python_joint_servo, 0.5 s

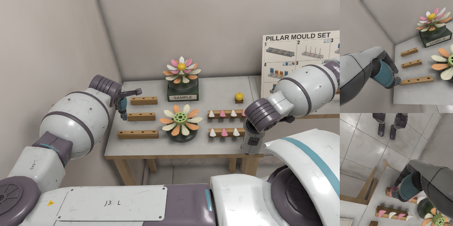R joints 88 24 -101 124 49 -86 -50, 498 29 55, 75 -24 -61, -51 37 -77, 5, tips 22 39 153, 24 76 155, 9 54 93. L joints 108 78 -104 106 -115 47 -141, 683 480 170, 0 0 -100, -100 0 0, 5, tips 21 -40 153, 24 -76 155, 8 -55 93. Torso joints 526. Base. Camera -100 410 928, 68 -10 -72, -25 -96 -11
right.servo_j([1.540, 0.424, -1.768, 2.169, 0.853, -1.507, -0.871])
right.gripper.move(0.005)
right.move_thumb(0.022, 0.039, 0.153)
right.move_index(0.024, 0.076, 0.155)
right.move_middle(0.009, 0.054, 0.093)
left.servo_j([1.890, 1.367, -1.820, 1.850, -2.013, 0.817, -2.465])
left.gripper.move(0.005)
left.move_thumb(0.021, -0.040, 0.153)
left.move_index(0.024, -0.076, 0.155)
left.move_middle(0.008, -0.055, 0.093)
torso.move(0.526)
base.move(0.000, 0.000, 0.000)

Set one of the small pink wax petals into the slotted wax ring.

right.servo_j([1.538, 0.428, -1.770, 2.164, 0.851, -1.501, -0.877])
right.gripper.move(0.000)
right.move_thumb(0.021, 0.046, 0.153)
right.move_index(0.024, 0.067, 0.155)
left.move_index(0.024, -0.075, 0.155)
left.move_middle(0.008, -0.054, 0.093)
